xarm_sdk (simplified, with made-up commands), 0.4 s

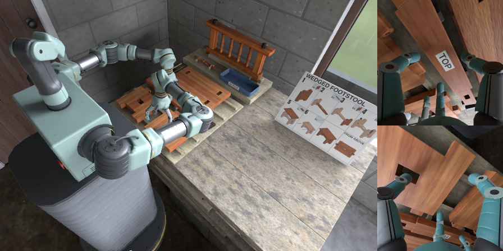R 422 36 880, -9 0 -100, 1 100 0, 122, tips 0 -69 147, 60 34 147, -60 34 147. L 575 149 875, -1 1 -100, 100 -1 -1, 91, tips 0 54 147, 46 -27 146, -46 -26 147. Base. Camera -56 -604 1790, 46 43 -78, 70 -71 2
right.set_servo_cartesian([422.2, 36.4, 880.3, 179.9, -5.0, 179.3])
right.set_gripper_position(729)
right.move_thumb(0.0, -68.9, 146.7)
right.move_index(59.7, 34.4, 146.5)
right.move_middle(-59.7, 34.4, 146.5)
left.set_servo_cartesian([575.5, 148.7, 875.5, -179.6, -0.3, 89.4])
left.set_gripper_position(542)
left.move_thumb(0.0, 53.8, 146.9)
left.move_index(45.7, -26.7, 146.3)
left.move_middle(-46.1, -26.3, 146.6)
base.move(0.0, 0.0, 0.0)

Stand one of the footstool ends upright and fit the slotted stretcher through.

right.set_servo_cartesian([422.2, 36.3, 853.6, 179.8, -5.0, 179.3])
right.set_gripper_position(731)
right.move_thumb(0.0, -69.1, 146.7)
right.move_index(60.2, 34.3, 147.1)
right.move_middle(-60.2, 34.3, 147.0)
left.set_servo_cartesian([575.2, 148.1, 848.9, -180.2, -0.1, 89.4])
left.set_gripper_position(543)
left.move_thumb(0.0, 53.4, 146.1)
left.move_index(46.1, -26.8, 146.2)
left.move_middle(-46.5, -26.3, 146.2)
